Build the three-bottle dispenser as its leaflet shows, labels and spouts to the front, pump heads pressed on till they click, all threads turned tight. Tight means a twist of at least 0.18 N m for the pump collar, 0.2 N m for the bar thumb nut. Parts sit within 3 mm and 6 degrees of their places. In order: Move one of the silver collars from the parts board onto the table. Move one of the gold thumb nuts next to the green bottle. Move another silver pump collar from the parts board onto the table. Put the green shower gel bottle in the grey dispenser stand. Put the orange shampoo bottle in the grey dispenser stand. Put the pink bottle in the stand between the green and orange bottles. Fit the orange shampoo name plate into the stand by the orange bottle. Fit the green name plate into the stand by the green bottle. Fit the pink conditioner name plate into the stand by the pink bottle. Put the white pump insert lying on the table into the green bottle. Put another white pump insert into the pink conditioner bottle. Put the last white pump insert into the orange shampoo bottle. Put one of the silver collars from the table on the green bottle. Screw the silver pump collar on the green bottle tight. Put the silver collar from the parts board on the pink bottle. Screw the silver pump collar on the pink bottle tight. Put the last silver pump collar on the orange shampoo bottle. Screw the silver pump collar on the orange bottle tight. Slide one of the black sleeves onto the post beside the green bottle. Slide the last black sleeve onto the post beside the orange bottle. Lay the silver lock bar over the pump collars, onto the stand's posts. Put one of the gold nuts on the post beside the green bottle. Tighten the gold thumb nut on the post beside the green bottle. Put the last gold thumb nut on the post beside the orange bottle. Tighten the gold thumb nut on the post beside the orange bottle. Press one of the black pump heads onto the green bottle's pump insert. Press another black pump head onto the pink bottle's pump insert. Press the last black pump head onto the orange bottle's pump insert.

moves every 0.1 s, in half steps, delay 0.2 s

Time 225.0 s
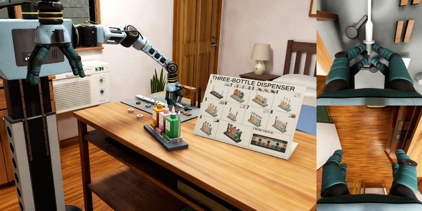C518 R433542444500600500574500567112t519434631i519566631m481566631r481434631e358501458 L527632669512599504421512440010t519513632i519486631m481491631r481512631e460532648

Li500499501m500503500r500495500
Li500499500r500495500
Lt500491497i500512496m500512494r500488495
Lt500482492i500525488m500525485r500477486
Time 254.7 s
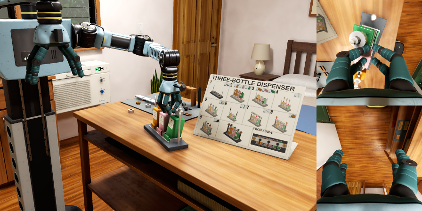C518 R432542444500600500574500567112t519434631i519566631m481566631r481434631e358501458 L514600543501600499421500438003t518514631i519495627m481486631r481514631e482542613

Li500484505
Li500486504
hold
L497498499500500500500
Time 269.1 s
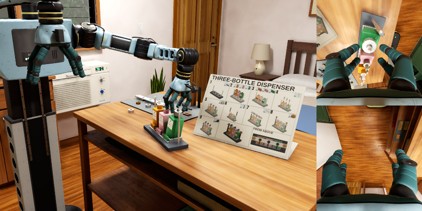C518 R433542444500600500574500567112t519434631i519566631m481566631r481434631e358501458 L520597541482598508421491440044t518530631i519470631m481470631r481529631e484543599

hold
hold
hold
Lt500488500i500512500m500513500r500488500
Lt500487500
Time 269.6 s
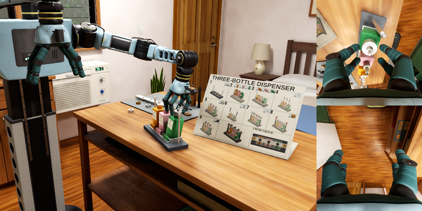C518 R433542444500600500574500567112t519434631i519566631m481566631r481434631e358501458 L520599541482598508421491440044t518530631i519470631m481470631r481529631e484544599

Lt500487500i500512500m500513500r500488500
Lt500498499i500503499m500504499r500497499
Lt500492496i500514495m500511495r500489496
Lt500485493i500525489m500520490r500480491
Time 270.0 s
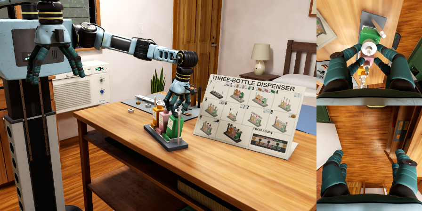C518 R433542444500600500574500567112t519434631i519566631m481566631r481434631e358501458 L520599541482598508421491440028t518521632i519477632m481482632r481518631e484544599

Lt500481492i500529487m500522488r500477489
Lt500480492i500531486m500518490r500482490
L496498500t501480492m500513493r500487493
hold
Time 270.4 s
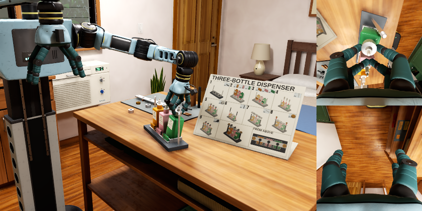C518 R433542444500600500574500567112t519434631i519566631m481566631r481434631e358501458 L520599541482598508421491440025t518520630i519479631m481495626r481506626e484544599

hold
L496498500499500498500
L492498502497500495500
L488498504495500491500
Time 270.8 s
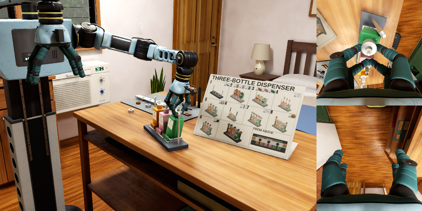C518 R433542444500600500574500567112t519434631i519566631m481566631r481434631e358501458 L520599541482598508421491440025t519520630i519479631m481495626r481506626e484544599

L486498507494500488500
L481498507494500488500
L481498507493500486500
L481498507493500486500
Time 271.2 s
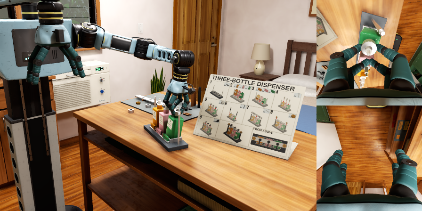C518 R433542444500600500574500567112t519434631i519566631m481566631r481434631e358501458 L519599542487599506420494440025t519520630i519479631m481495626r481506626e484544603

L481498507493500486500
L481498507494500488500
L483498507494500489500
L487500505495500491500
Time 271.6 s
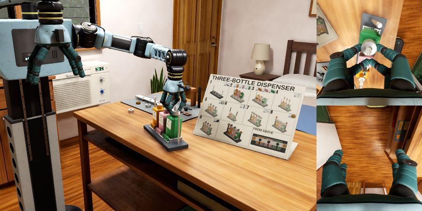C518 R433542444500600500574500567112t519434631i519566631m481566631r481434631e358501458 L516600543495600502420498440025t519520630i519479631m481495626r481506626e483543609

L490502503
L495504503
L496508500
L497510499t499480493i501531486
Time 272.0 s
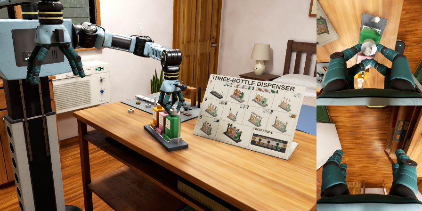C518 R433542444500600500574500567112t519434631i519566631m481566631r481434631e358501458 L515600543500600500420500440025t519520630i519479631m481495626r481506626e482542613

L497508499i501531486
L498506501i501531486
Li501531485
Li501531485
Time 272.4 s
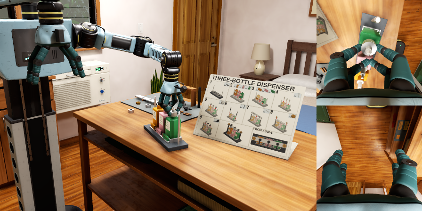C518 R433542444500600500574500567112t519434631i519566631m481566631r481434631e358501458 L515602543500600500420500440025t518520631i519479631m481495626r481506626e482543613

Li501531485
Li501531485
Li501531485
Li501531485
L496500502t500473487i501541475m500523485r500477484
Lt500470485i501544471m500526482r500473481
L496500502501498502500t500470484i501545470m500526481r500473480
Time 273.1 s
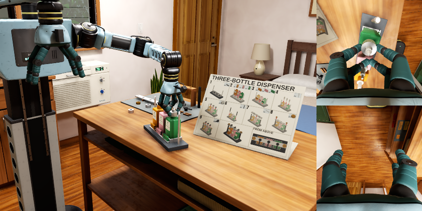C518 R433542444500600500574500567112t519434631i519566631m481566631r481434631e358501458 L515602543500600499420500440025t518520631i519479631m481495625r481506626e482543613

Li501545470
L498500501500510500500i501545470
L502500504500532500500i501545470
L505500504500552500500
L507500505500564500500
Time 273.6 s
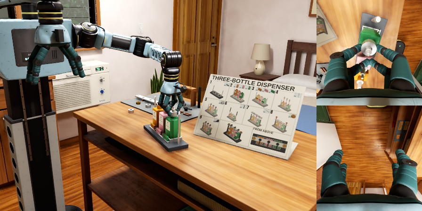C518 R433542444500600500574500567112t519434631i519566631m481566631r481434631e358501458 L515602543500600500420500441024t518519630i519479631m481496625r481505626e482543613

L509500504500568500500
L509500504500570500500
L508500503500572500500
L508500503500572500500
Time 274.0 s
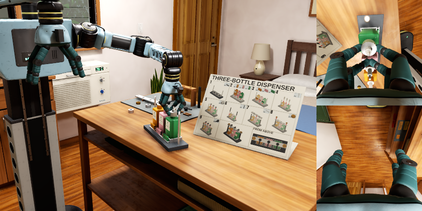C518 R433542444500600500574500567112t519434631i519566631m481566631r481434631e358501458 L516602544500600500405500468024t518519630i519479631m481496625r481505626e482543613

L507500501500560500500
hold
hold
hold
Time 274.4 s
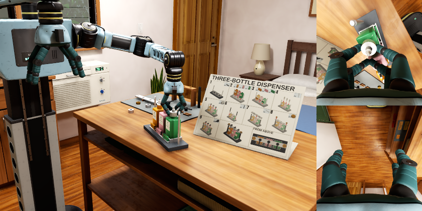C518 R433542444500600500574500567112t519434631i519566631m481566631r481434631e358501458 L518602544500600500400500506024t518519630i519479631m481496625r481505626e482542613

hold
hold
L502498499502530499500
L506498499502558499500
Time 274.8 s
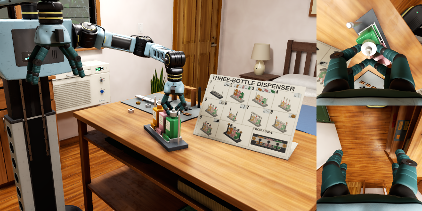C518 R433542444500600500574500567112t519434631i519566631m481566631r481434631e358501458 L518602544500600500401500513024t518519630i519479631m481496625r481505626e482542612

L509500495502578499500
L511500494500586500500
L510500493500590500500
L509500491500586500500
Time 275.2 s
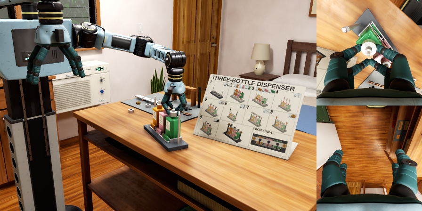C518 R433542444500600500574500567112t519434631i519566631m481566631r481434631e358501458 L519602544500600500407500536024t518519630i519479631m481496625r481505626e483542611

L505498493500564500500
hold
hold
hold
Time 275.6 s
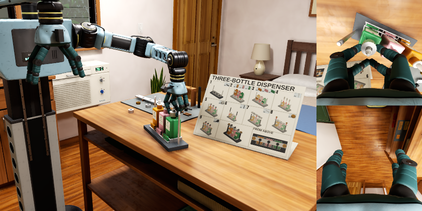C518 R433542444500600500574500567112t519434631i519566631m481566631r481434631e358501458 L521602543500600500432500574024t518519630i519479631m481496625r481505626e483543610

hold
Lt500471486i501545470
Lt500477490i501537480m500520487r500479486
Lt500492497i500514495m500507496r500492496
Lt500501500i500499500m500499500r500501500
Lt500503500i500497500m500497500r500503500
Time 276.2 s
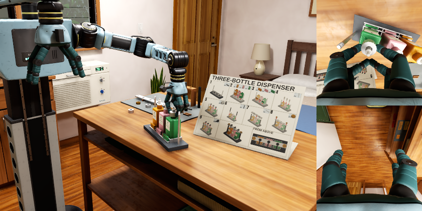C518 R433542444500600500574500567112t519434631i519566631m481566631r481434631e358501458 L521602542500600500437500578025t518520630i519479631m481495626r481506626e483543609

Lt500504500i500495500m500496500r500505500
L498500501t500508500i500493500m500486503r500514503
Li500495500m500484504r500515504
Lt500503500i500499500m500485504r500514503
L496498502500494500500m500490502r500509502
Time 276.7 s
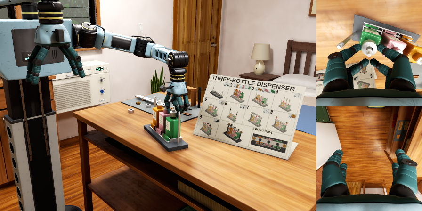C518 R433542444500600500574500567112t519434631i519566631m481566631r481434631e358501458 L521602542500600500437500578035t518525631i519474631m481490626r481512627e483543609

L491494505499456498500m500494501
L485490510499414498500m500496501r500503501
L479490511499380498500
L476494510500366500500
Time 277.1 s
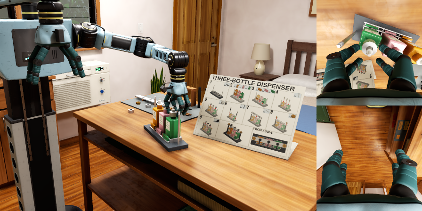C518 R433542444500600500574500567112t519434631i519566631m481566631r481434631e358501458 L521602543500600500433500574040t518528631i519472631m481475630r481525630e483543610

L476496506500360500500r500501500
L474498502500358500500
L476498497500356500500
L476498492500356500500
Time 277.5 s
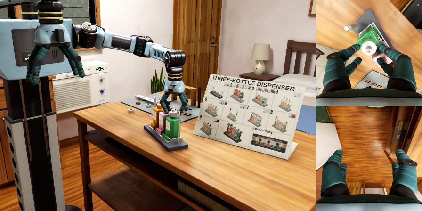C518 R433542444500600500574500567112t519434631i519566631m481566631r481434631e358501458 L518601544500600500401500515039t518528631i519472631m481473631r481527631e482542612

L478498489500356500500e501502493
L479498486500358500500
L484498481499358498500
L487500480499358498500
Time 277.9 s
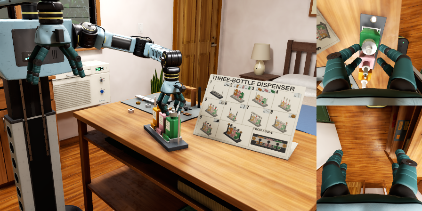C518 R433542444500600500574500567112t519434631i519566631m481566631r481434631e358501458 L515601543500600500420500440039t518528631i519472631m481473631r481527631e482543613

L491500478499356498500
L495498478500356500500
L501500479500356500500
L503502480499364498500
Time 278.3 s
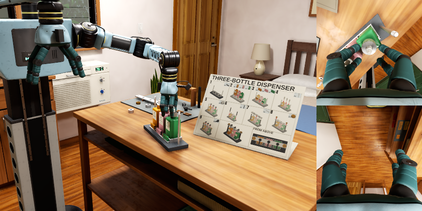C518 R433542444500600500574500567112t519434631i519566631m481566631r481434631e358501458 L513601540500600500486500401039t518528631i519472631m481473631r481527631e482544611

L504504487499400498500
Lt501500501
L500500496500476500500
L497498499
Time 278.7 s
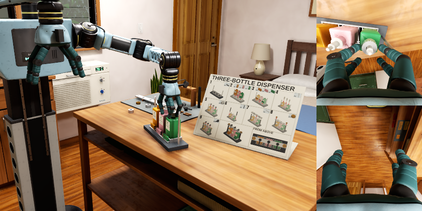C518 R433542444500600500574500567112t519434631i519566631m481566631r481434631e358501458 L514602537500600500556500417039t518528630i519472631m481473631r481527631e482546607

hold
hold
Lt500493500i500506500m500506500r500494500
Lt500487500i500512500m500512500r500488500
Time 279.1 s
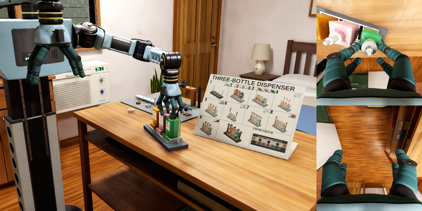C518 R433542444500600500574500567112t519434631i519566631m481566631r481434631e358501458 L514602537500600501564500423039t519527631i519472631m481473631r481527631e482547607

Li500512500
Lt500493497i500511497m500510497r500490497
Lt500483492i500528487m500523489r500477489
Lt500474485i500541475m500533478r500467478
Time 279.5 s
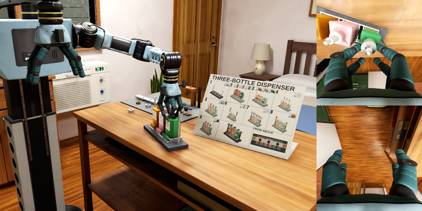C518 R433542444500600500574500567112t519434631i519566631m481566631r481434631e358501458 L514602537500600500564500423027t519520632i519477632m481483631r481517631e483547607

Lt499473485i500541474m500529480
Lt499473486i500541474m500523484r500477484
Lt500473486i500542473
Lm500523484
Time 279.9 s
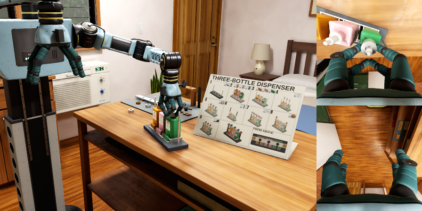C518 R433542444500600500574500567112t519434631i519566631m481566631r481434631e358501458 L514602537500600501564500423024t519519630i519479631m481495625r481505625e482547607

hold
hold
L493498504499530498500
L491498509497558499500
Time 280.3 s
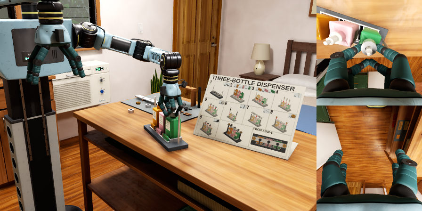C518 R433542444500600500574500567112t519434631i519566631m481566631r481434631e358501458 L514602537500600501564501423024t519519630i519479631m481495625r481505625e483547607

L490498512497582499500
L492498515499590498500
L494498514500594500500
L494498514500594500500
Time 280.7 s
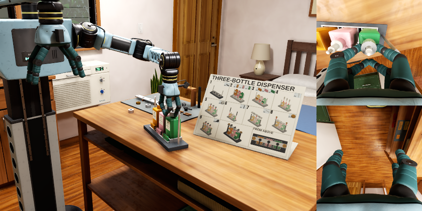C518 R433542444500600500574500567112t519434631i519566631m481566631r481434631e358501458 L513602538500600500538500408024t519519630i519479631m481495625r481505625e482546608

L497498515500594500500
L498498514500596500500
L501498515500596500500
L503498514500596500500
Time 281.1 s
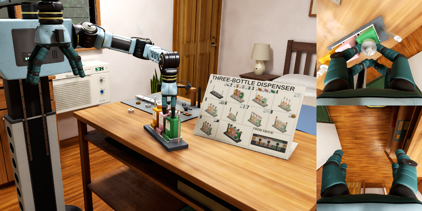C518 R433542444500600500574500567112t519434631i519566631m481566631r481434631e358501458 L513602540500600500487500401024t519519630i519479631m481495625r481505625e482545611

L505498513499596498500
L506498512499596498500
L508498512500596500500
L509498509500594500500
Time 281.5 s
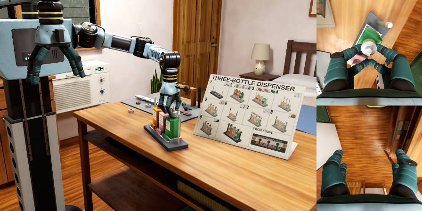C518 R433542444500600500574500567112t519434631i519566631m481566631r481434631e358501458 L514602542501600500439500421024t519519630i519479631m481495625r481505625e482544612

L511498508500594500500
L510498506500594500500t499474487i500542472
L512498505500596500500
L511498503500596500500
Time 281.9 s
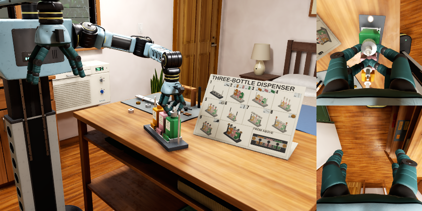C518 R433542444500600500574500567112t519434631i519566631m481566631r481434631e358501458 L516602544501600500408501462024t519519630i519479631m481495625r481505625e482543613

L512498501500596500500
L511498499500596500500
L512498496500596500500
L511498494500596500500
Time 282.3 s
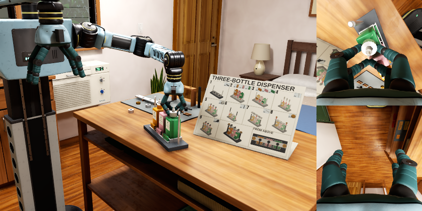C518 R433542444500600500574500567112t519434631i519566631m481566631r481434631e358501458 L518602544501600500401501514024t518520630i519480631m481495625r481505625e482542613

L510498493500596500500
L509498491502590499500
L503496494502566499500
hold
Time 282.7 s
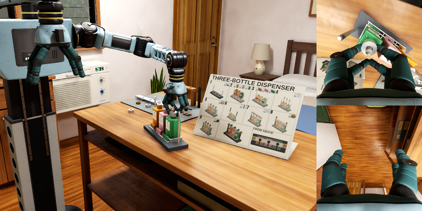C518 R433542444500600500574500567112t519434631i519566631m481566631r481434631e358501458 L520602543500600499421501562024t518520630i519480631m481495625r481505625e483542611

L497496499500516500500
hold
hold
hold
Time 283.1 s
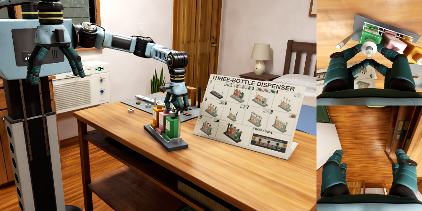C518 R433542444500600500574500567112t519434631i519566631m481566631r481434631e358501458 L521602543501600500437501578024t518520630i519480631m481495625r481505625e483543610

Lt500479491i500534481m500518488r500482488
Lt500493498i500513496m500506497r500494497
Lt500501500i500499500m500499500r500501500
Lt500503500i500497500m500497500r500503500
Lt500504500i500495500m500496500r500504500
Lt500507500i500494500m500486503r500513503
Li500496500m500484505r500516505
